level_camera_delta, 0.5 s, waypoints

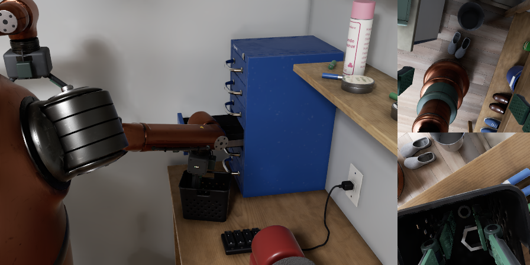R -27 770 1102, -12 99 5, 14 -3 99, 30. L -412 415 946, 0 100 0, 99 0 14, 138. Camera 823, -1 44 90, 100 2 0

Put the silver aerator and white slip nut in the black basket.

R516378478500500500500 L500500500
